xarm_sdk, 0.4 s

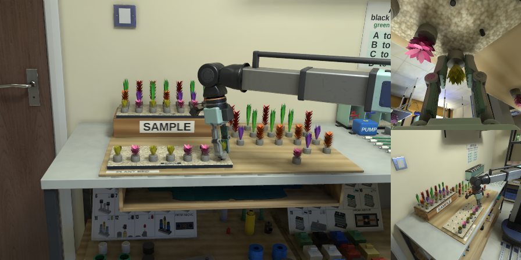R 627 -386 56, -15 15 -98, -71 -71 0, 26. Base. Camera 836 690 445, -11 -95 -29, -99 11 3
arm.set_servo_cartesian([627.2, -386.1, 56.1, -179.9, 12.1, -44.8])
arm.set_gripper_position(229)
base.move(0.0, 0.0, 0.0)

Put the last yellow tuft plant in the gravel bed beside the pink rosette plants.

arm.set_servo_cartesian([627.2, -386.1, 44.1, -179.9, 12.1, -44.8])
arm.set_gripper_position(176)
base.move(-0.2, 0.0, 0.0)
